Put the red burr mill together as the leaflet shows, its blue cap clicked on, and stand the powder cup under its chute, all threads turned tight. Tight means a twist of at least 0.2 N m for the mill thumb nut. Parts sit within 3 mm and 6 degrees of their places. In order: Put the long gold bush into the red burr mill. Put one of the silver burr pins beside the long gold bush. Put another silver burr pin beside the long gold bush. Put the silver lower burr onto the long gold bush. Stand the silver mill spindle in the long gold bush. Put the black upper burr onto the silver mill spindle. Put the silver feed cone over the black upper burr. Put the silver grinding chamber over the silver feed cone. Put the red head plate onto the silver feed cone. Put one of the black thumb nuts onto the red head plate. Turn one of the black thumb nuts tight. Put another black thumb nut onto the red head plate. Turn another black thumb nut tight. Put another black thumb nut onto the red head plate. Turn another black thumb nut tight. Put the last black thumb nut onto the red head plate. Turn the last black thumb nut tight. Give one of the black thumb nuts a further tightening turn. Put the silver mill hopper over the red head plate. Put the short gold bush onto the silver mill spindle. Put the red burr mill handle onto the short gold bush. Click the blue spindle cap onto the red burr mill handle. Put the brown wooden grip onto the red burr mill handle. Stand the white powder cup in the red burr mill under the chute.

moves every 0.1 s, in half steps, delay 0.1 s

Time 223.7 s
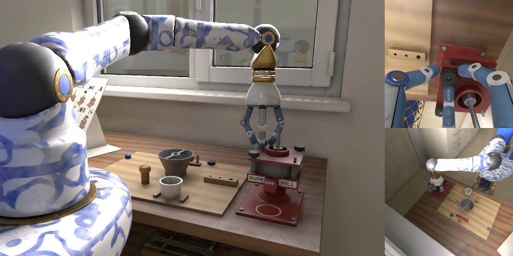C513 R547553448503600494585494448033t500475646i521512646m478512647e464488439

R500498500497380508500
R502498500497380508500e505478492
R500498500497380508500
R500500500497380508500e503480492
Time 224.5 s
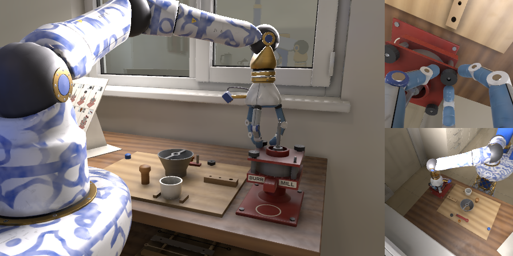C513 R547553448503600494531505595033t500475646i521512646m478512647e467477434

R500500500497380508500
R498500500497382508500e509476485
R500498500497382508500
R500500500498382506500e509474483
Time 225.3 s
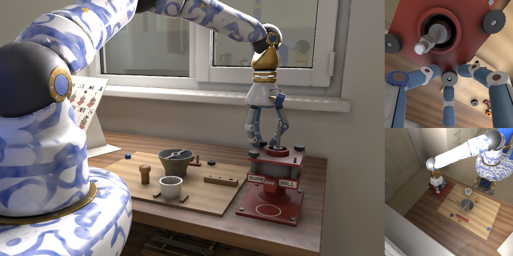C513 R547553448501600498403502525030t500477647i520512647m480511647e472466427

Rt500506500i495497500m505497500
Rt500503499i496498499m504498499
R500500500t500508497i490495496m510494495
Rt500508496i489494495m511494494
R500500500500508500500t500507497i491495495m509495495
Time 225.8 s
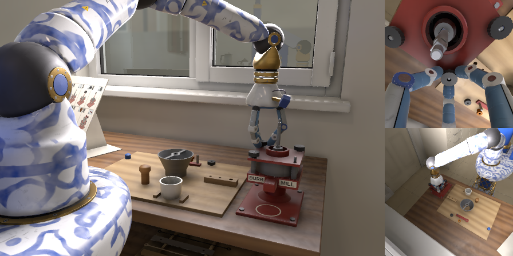C513 R547553448501600500403501522020t500482646i516509646m484509646e473465426

R500500500500550500500
R500500498500594500500t500505498i493497497m506496497e489518515
R500500500500616500500i492496496m508495496
R498498500500620500500t500507497i490495495m510493495e487526519
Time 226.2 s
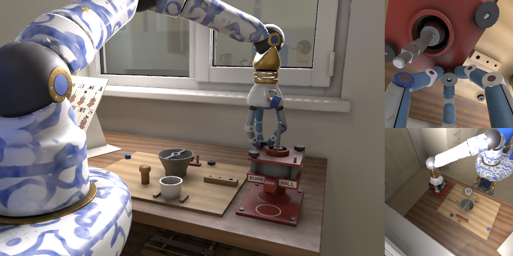C513 R547553448501600500424500564020t500482646i516509646m485509646e471468428

R500500500502618500500t500509496i489494494m511493494
R500500500500618500500i488494494m512492494e489526519
R500498500500618500500
R500500500500620500500e491526517
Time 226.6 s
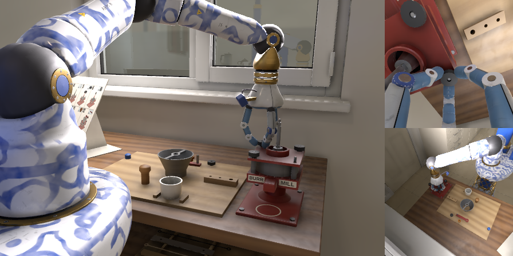C513 R547553448501600500512500599019t500482646i516508646m485509646e468473432

R500498500502620500500m511493494
R500498500500620500500e493526513
R500500500500620500500
R500500500500620500500e495526512
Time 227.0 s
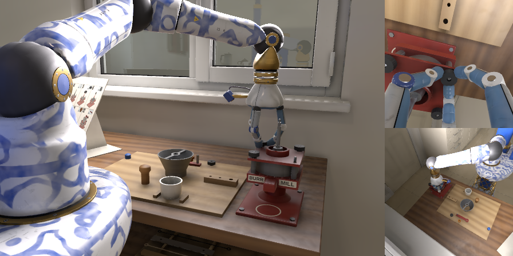C513 R547553448501600500579499562019t500482646i516508646m485509646e467479435

R500498500502620500500
R500500500502620500500e497524510
R500498500500618500500i489495495m511493494
R500498500500618500500e497522508
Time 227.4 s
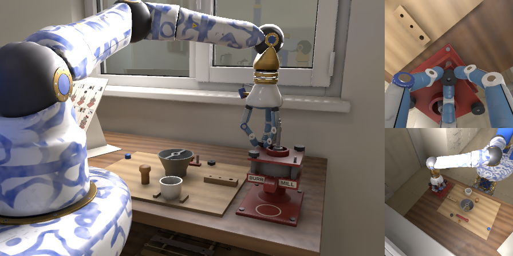C513 R547553448501600501597500478019t500482646i516508646m485508646e466484437

R500500500500620500500
R500500500500620500500e498520506
R500498500500622500500
R500500500500620500500e498520506
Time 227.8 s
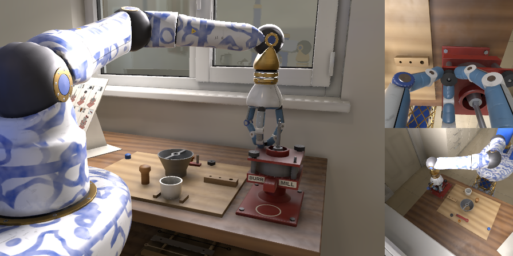C513 R547553448500600500544500410019t500483646i516509646m485509646e466488438

R500500500500620500500
R500500500500618500500e498518504
R500498500500618500500
R500498500500618500500t500506497i492496496m508495496e498516504
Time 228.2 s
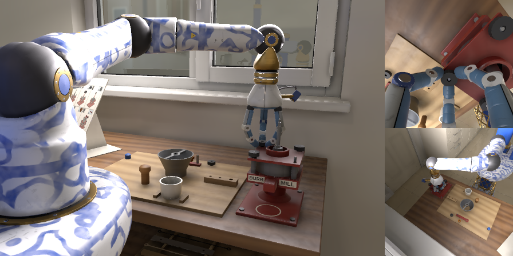C513 R546553448500600501448501415019t500483646i516509646m485509646e465491439

R500500498500620500500t500502499i497499499m503498499
R500500500500612500500t500499500i500501500m499500500e500516504
R500498500496568498500t500499500i501501500m499501500
R500498500492516497500t500498500i501501500m498501500
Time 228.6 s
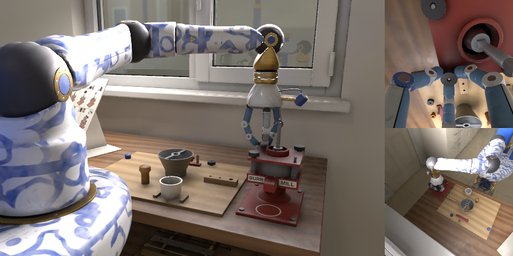C513 R547553448501600500405501470022t500481646i517509646m484509647e465495440

R500498500490454499500t500498500i502501500m498501500
R500498500490406501500t500495500i504503500m496502500e498496500
R500500500494384504500m496502500
R498500500496380506500e498486498
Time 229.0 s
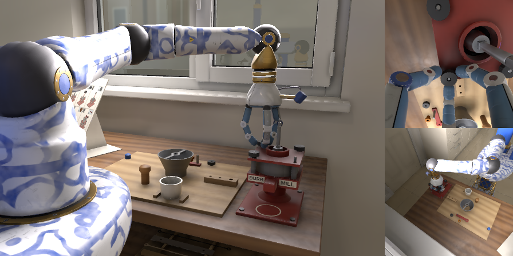C513 R547553448503600494434497425031t500476647i520512646m480511647e464493440

R500498500496380506500
R500500500496380506500e498482496
R500498500497382508500
R500500500497380508500e502480494
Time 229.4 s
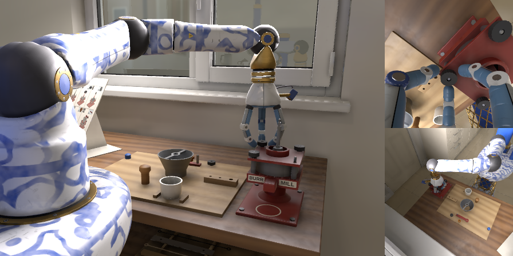C513 R547553448503600494506494400033t500475647i521513646m479512647e464489439

R502498500499382508500e502482494
R500500500497380508500
R500500500497380508500e502482494
R500498498496380506500
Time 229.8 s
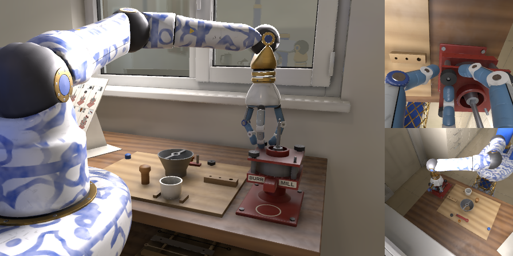C513 R547553448503600494588494452033t500475647i521513646m479512647e465485438

R500498500497380508500
R500500500497382508500e505478490
R500500500497380508500
R500498500497382508500e505478490
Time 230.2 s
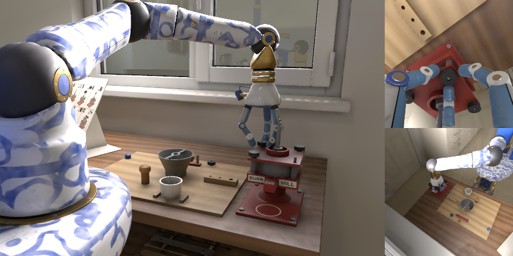C513 R547553448503600494596499528033t500475647i521513646m479512647e466480436

R500498500497380508500
R500500500497380508500e507474487
R500500498499380508500
R500500500499380508500e509474483
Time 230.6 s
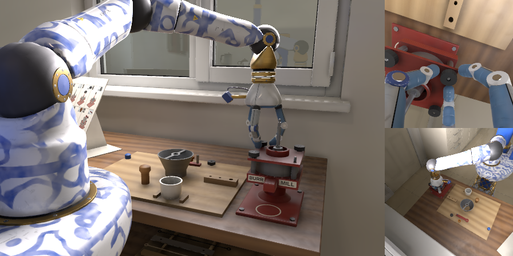C513 R547553448503600494538504593033t500475647i521513646m479512647e468474433

R500498500496382506500
R500498500496382506500e509476483
R500498500497382508500
R500500500497380508500e513476481
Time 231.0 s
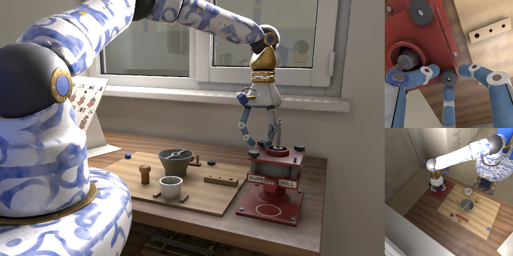C513 R547553448503600494452506587033t500475647i521513646m479512647e470469429

R500500500500380506500
R500500498505390508500t500503500i498499500m503499500e516472475
R500498498506432506500t500505500i496497500m505497500
R500500500508476503500
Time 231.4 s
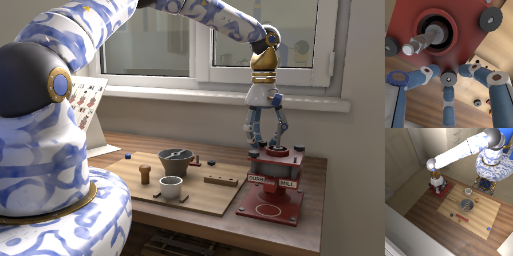C513 R547553448502600497403502523031t500477647i521512647m480512647e474463424

Rt500505500i496497500m505497500
Rt500501500i499499500m502499500
Rt500506498i493496497m508496497
Rt500510495i487493493m514492492
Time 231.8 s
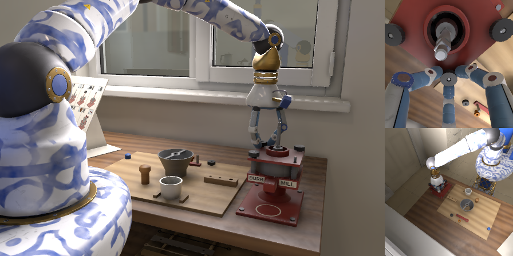C513 R547553448501600500402501519021t500481646i516509646m485509647e474463423

Rm512493493
R500500498500508500500t500508496i491495495m510494494
R500500498500548500500t500507497
R500498498500594500500m510493494e489518517
R500498500500614500500t500509496i488494494m512491493
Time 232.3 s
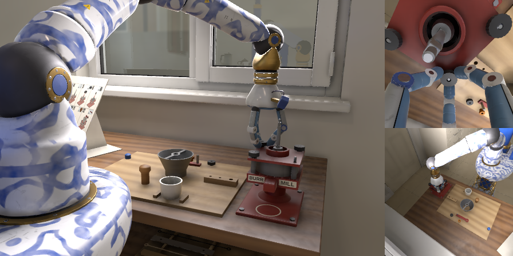C513 R547553448501600500409501542020t500482646i516508645m485509646e473464425

R500498500500618500500t500512494i486492492m515490491e486524521
R502498498500620500500t500513493i484492491m517489490
R500498500500620500500t500513494i484491491e488526521
R500498500500618500500
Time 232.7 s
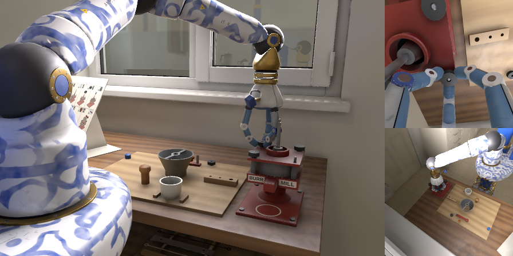C513 R547553448501600500486500599019t500483645i516509645m485509646e470469429

R500498500500620500500i483491491e489526517
R500498498502618500500
R500498498502618500500e491524515
R500498500500620500500t500512494i485492492m515490491
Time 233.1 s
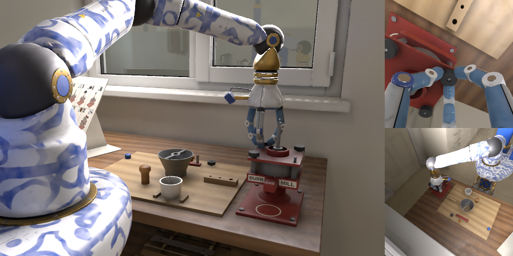C513 R547553448501600501560499580019t500483646i516508645m485509646e468475433

R500498500500620500500e493526515
R500498500500618500500
R500498500500618500500e495524512
R500498500500618500500
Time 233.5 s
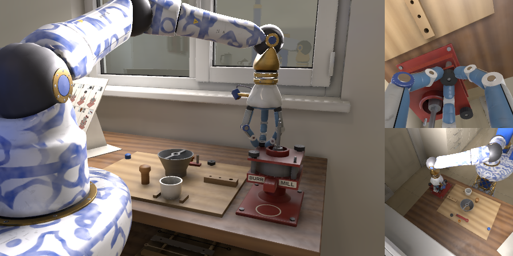C513 R547553448501600500600499504019t500482646i515508646m485509646e467480436

R500498500502620500500e497524510
R500498500502620500500
R500498500500620500500
R500498500500620500500e499520508
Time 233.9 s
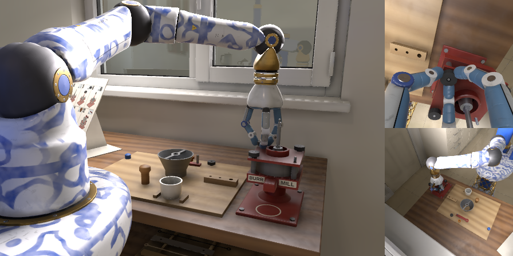C513 R547553448500600501557500418019t500482646i515508645m485509646e466484437

R500498500500618500500
R500498500500618500500e498520506
R502498500500620500500
R502498500500620500500e498516504
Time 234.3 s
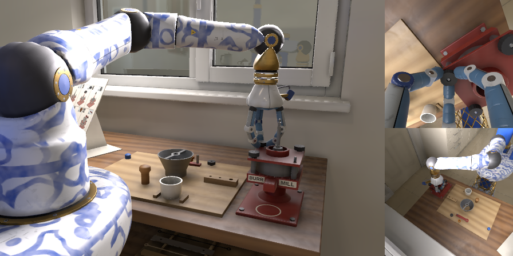C513 R547554448500600501483501401019t500482646i515508646m485509646e465489439

R500498500500618500500t500509496i489494495m511492494e498520506
R500498500500618500500t500503499i496498498m504497498
R500498500500610500500t500499500i501500500m500501500e500516504
R500498500496570498500t500498500m499500500
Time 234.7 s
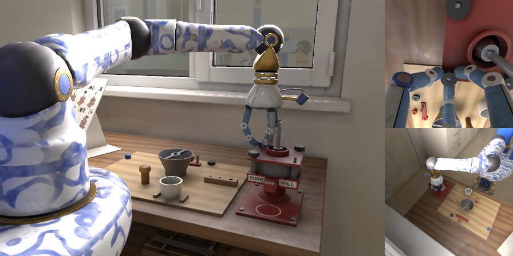C513 R547553448501600501409501459021t500481646i516509646m484510646e465492440

R502498500492516497500t500498500i501501500m499501500
R500498500492454499500t500498500i501501500m498500500
R500498500492406501500t500497500i503502499m497501499e494490498
R500498500492386505500
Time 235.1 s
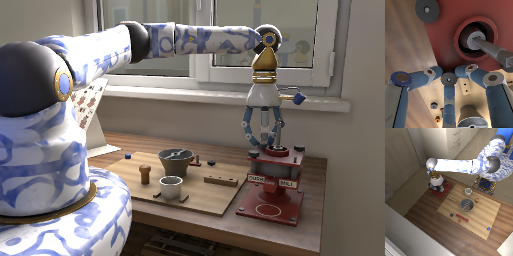C513 R547553448502600496416500446025t500479646i518510646m482511647e464492440

R498500500494382506500i502501500e498484496
R500500498496378506500t500499500i501501501m498501500e502486498
R500500500497380508500t500498500i501501501m498501501
R500498500497380508500e504480494
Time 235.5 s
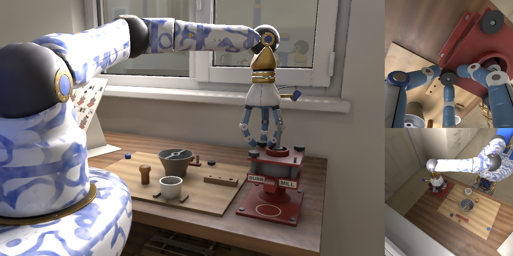C513 R547553448503600494489494401030t500477646i520511646m480512646e464489439

R500498500499380508500i501501500
R500500500499380508500e501476492
R502500498496380506500
R500500500496380506500e502480494
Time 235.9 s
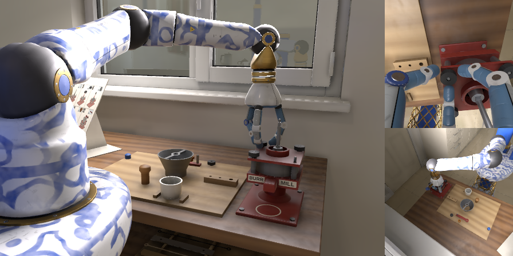C513 R547553448503600494571494430033t500475646i521512646m479512647e465484437

R498498500497382508500
R500498500497380508500e505478490
R500500500497382508500
R500500500497380508500e507476487
